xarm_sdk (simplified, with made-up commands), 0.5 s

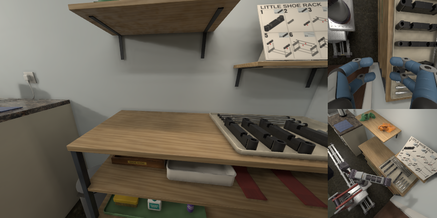R 592 -297 173, 15 16 -97, 99 4 16, 33, tips 18 -26 130, 18 23 130, -18 23 130, -18 -23 130. Base. Head 7 18. Camera 327 201 271, 94 11 -31, 12 -99 0
arm.set_servo_cartesian([591.9, -296.9, 173.1, 170.7, -9.0, 93.7])
arm.set_gripper_position(221)
arm.move_thumb(18.4, -25.6, 130.3)
arm.move_index(18.4, 23.1, 130.3)
arm.move_middle(-18.4, 23.1, 130.3)
arm.move_ring(-18.4, -23.1, 130.3)
base.move(0.0, 0.0, 0.0)
head.move(6.9, 17.9)

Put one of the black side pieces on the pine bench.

arm.set_servo_cartesian([636.7, -282.9, 155.6, 171.2, -12.2, 71.9])
arm.set_gripper_position(227)
arm.move_thumb(18.4, -24.7, 129.8)
arm.move_index(18.4, 24.8, 130.2)
arm.move_middle(-18.4, 24.8, 130.2)
arm.move_ring(-18.4, -24.8, 130.2)
base.move(0.0, 0.1, 0.0)
head.move(6.8, 18.0)
